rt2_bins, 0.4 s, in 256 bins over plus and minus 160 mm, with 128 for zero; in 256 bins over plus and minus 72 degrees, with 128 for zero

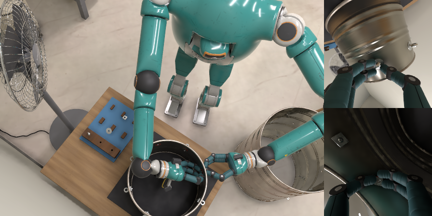R 600 102 132, -24 89 -39, -50 -45 -74, 5, tips 0 -12 129, 12 7 130, -12 14 129. L 579 115 139, 50 -87 -1, 78 45 44, 8, tips 0 13 142, 12 -14 145, -12 -10 143. Base. Camera 821 -29 1253, -35 -7 -93, -30 95 4

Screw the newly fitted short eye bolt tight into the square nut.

0 128 128 128 128 128 128 250 128 128 128 128 128 128 128 128 128 131 131 127 78 199 110 206 128 137 132 128 119 131 128 120 131 128 128 128
